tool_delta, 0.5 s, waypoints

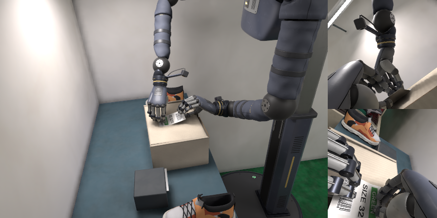R -50 564 842, -2 100 -1, -19 -1 -98, 10, tips 15 34 124, 21 58 125, 5 59 125, -13 60 122, -27 62 109. L 32 549 852, -90 42 -16, 42 91 0, 20, tips 16 -28 125, 21 -63 125, 4 -62 125, -13 -63 121, -27 -65 109. Base. Camera 718, -4 53 85, 100 8 0

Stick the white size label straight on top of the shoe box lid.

R500498507500500500501t499501500i500503500m499500500r500501500l500500500 L500503492500500500496t499496499i500501500m500501500r500500500l500500500 B500500500
